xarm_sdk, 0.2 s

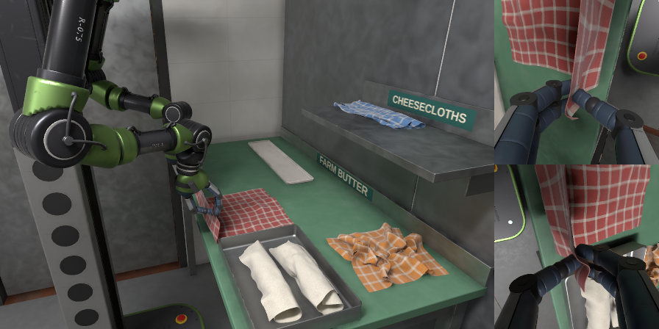R 261 -120 898, 46 0 -89, 89 0 46, 0, tips 0 -3 141, 12 8 144, -12 8 145. L 255 131 898, 46 0 -89, -89 0 -46, 0, tips 0 4 142, 12 -6 145, -12 -6 145. Base. Camera 102 -948 1393, 28 88 -39, 95 -31 -1
right.set_servo_cartesian([260.8, -120.1, 898.4, 152.6, 0.1, 90.2])
right.set_gripper_position(0)
right.move_thumb(0.0, -2.9, 141.5)
right.move_index(11.5, 7.6, 144.4)
right.move_middle(-11.5, 8.4, 145.1)
left.set_servo_cartesian([254.7, 131.4, 898.5, -152.6, -0.2, -89.9])
left.set_gripper_position(0)
left.move_thumb(0.0, 3.5, 142.3)
left.move_index(11.5, -6.4, 145.0)
left.move_middle(-11.5, -5.6, 144.7)
base.move(0.0, 0.0, 0.0)

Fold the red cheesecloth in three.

right.set_servo_cartesian([282.2, -122.2, 883.3, 159.4, 0.2, 90.2])
right.move_thumb(0.0, 8.8, 135.3)
right.move_index(11.5, -3.3, 139.3)
right.move_middle(-11.5, -3.8, 139.7)
left.set_servo_cartesian([276.2, 129.2, 883.4, -159.5, 0.0, -89.9])
left.move_thumb(0.0, -10.4, 134.5)
left.move_index(11.5, 5.6, 139.0)
left.move_middle(-11.5, 5.9, 139.5)
